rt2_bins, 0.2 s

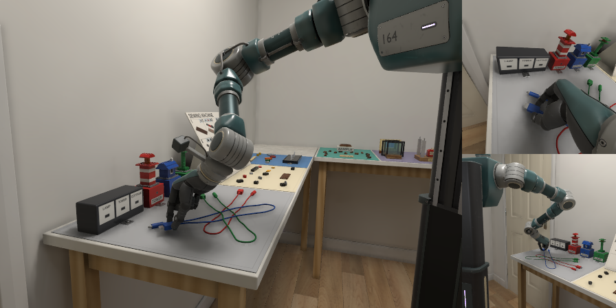R 477 -224 26, 36 10 -93, 29 -96 1, 5, tips 15 32 124, 16 61 125, 7 44 65, -10 41 58, -21 40 52. Base. Camera 524 429 281, -27 -95 -15, -96 27 1

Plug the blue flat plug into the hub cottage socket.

0 129 119 144 128 129 106 255 128 128 128 128 128 128 128 129 128 127 129 127 128 128 128 128 128 128
